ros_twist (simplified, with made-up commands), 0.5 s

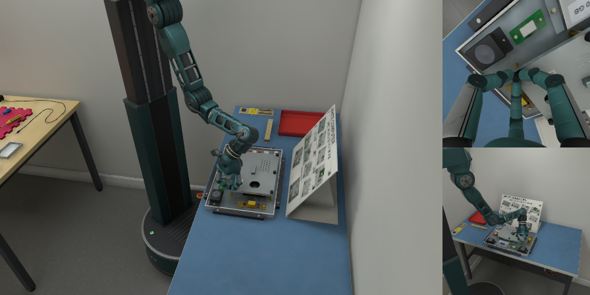R 447 -77 71, 0 0 -100, 53 85 0, 10, tips 0 -13 153, 12 7 152, -11 7 152. Base. Camera 1135 -800 1043, -56 55 -62, 73 68 -5

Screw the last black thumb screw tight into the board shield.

twist: {linear: {x: 0.001, y: 0.000, z: -0.001}, angular: {x: 0.00, y: 0.00, z: 1.95}}
gripper: {position: 0.023}
thumb: {thumb_x: 0.000, thumb_y: -0.012, thumb_z: 0.000}
index: {index_x: 0.010, index_y: 0.008, index_z: 0.001}
middle: {middle_x: -0.010, middle_y: 0.006, middle_z: 0.000}
cmd_vel: {linear: {x: 0.000, y: 0.000}, angular: {z: 0.000}}
